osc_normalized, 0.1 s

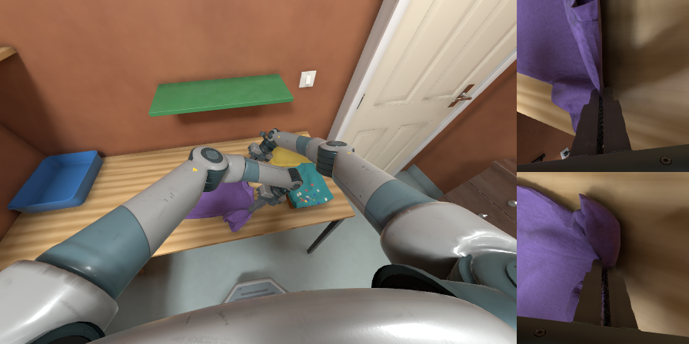R 746 -28 29, 2 64 -77, 2 -77 -64, 4. L 490 -34 29, -2 64 -77, 2 -77 -64, 3. Base. Head -9 52. Camera 132 -13 768, 61 -9 -79, -15 -99 0

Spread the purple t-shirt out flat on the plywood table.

[0.001, 0.003, -0.005, 0.000, 0.000, 0.000, 0.59, 0.000, -0.005, 0.000, 0.000, 0.000, 0.000, 0.60, 0.000, 0.000, 0.000, 0.000, 0.000]
